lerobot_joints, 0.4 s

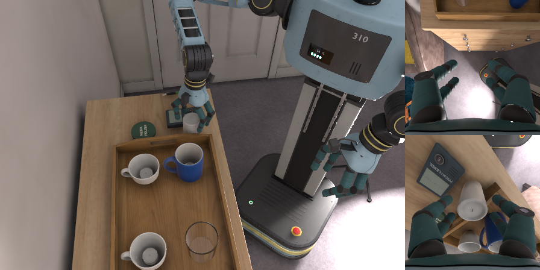R joints 28 85 -42 136 -109 79 141, 353 -295 91, 12 0 -99, 0 100 0, 67, tips 18 -42 131, 19 42 131, -19 42 131, -19 -42 131. L joints 132 58 -124 135 -83 58 -62, 400 129 220, 27 -27 -93, -70 -71 0, 51, tips 19 34 131, 19 -34 131, -19 -34 131, -19 34 131. Torso joints 742. Camera 883 133 873, -50 -37 -78, -59 80 0
{"right_j1.pos": 28.0, "right_j2.pos": 85.0, "right_j3.pos": -42.4, "right_j4.pos": 136.3, "right_j5.pos": -109.1, "right_j6.pos": 78.8, "right_j7.pos": 140.7, "right_grip.pos": 60, "right_thumb_x.pos": 18.4, "right_thumb_y.pos": -41.8, "right_thumb_z.pos": 131.3, "right_index_x.pos": 18.6, "right_index_y.pos": 41.7, "right_index_z.pos": 131.3, "right_middle_x.pos": -18.6, "right_middle_y.pos": 41.8, "right_middle_z.pos": 131.1, "right_ring_x.pos": -18.6, "right_ring_y.pos": -41.9, "right_ring_z.pos": 131.3, "left_j1.pos": 131.9, "left_j2.pos": 58.3, "left_j3.pos": -123.6, "left_j4.pos": 134.9, "left_j5.pos": -83.2, "left_j6.pos": 58.1, "left_j7.pos": -62.3, "left_grip.pos": 46, "left_thumb_x.pos": 18.6, "left_thumb_y.pos": 33.5, "left_thumb_z.pos": 131.1, "left_index_x.pos": 18.6, "left_index_y.pos": -33.8, "left_index_z.pos": 131.2, "left_middle_x.pos": -18.6, "left_middle_y.pos": -33.9, "left_middle_z.pos": 131.0, "left_ring_x.pos": -18.6, "left_ring_y.pos": 34.1, "left_ring_z.pos": 130.9, "t1.pos": 741.7}

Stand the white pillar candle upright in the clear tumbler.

{"right_j1.pos": 28.1, "right_j2.pos": 84.8, "right_j3.pos": -42.4, "right_j4.pos": 136.3, "right_j5.pos": -109.2, "right_j6.pos": 79.0, "right_j7.pos": 140.8, "right_grip.pos": 36, "right_thumb_x.pos": 18.4, "right_thumb_y.pos": -26.6, "right_thumb_z.pos": 131.3, "right_index_x.pos": 18.6, "right_index_y.pos": 27.5, "right_index_z.pos": 131.3, "right_middle_x.pos": -18.6, "right_middle_y.pos": 27.3, "right_middle_z.pos": 131.1, "right_ring_x.pos": -18.6, "right_ring_y.pos": -27.9, "right_ring_z.pos": 131.3, "left_j1.pos": 131.9, "left_j2.pos": 58.3, "left_j3.pos": -123.6, "left_j4.pos": 134.9, "left_j5.pos": -83.2, "left_j6.pos": 58.1, "left_j7.pos": -62.3, "left_grip.pos": 46, "left_thumb_x.pos": 18.6, "left_thumb_y.pos": 33.6, "left_thumb_z.pos": 130.9, "left_index_x.pos": 18.6, "left_index_y.pos": -33.6, "left_index_z.pos": 131.1, "left_middle_x.pos": -18.6, "left_middle_y.pos": -34.2, "left_middle_z.pos": 131.0, "left_ring_x.pos": -18.6, "left_ring_y.pos": 34.1, "left_ring_z.pos": 130.9, "t1.pos": 741.7}
